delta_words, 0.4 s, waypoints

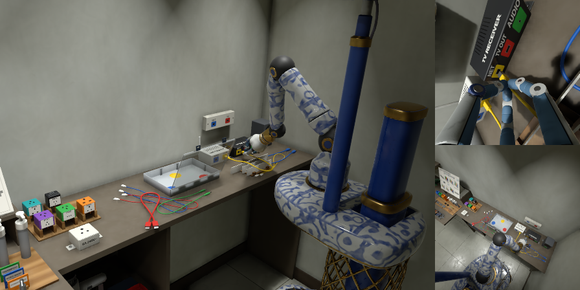R 183 708 1762, -44 68 59, 40 73 -55, 1, tips 0 -6 145, 8 4 145, -9 5 146. Base. Camera 1556, 2 36 93, 100 -5 0

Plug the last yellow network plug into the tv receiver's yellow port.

R left 8 down 6 away 6 tipleft 1 close 1t500502499i495498497m505498497
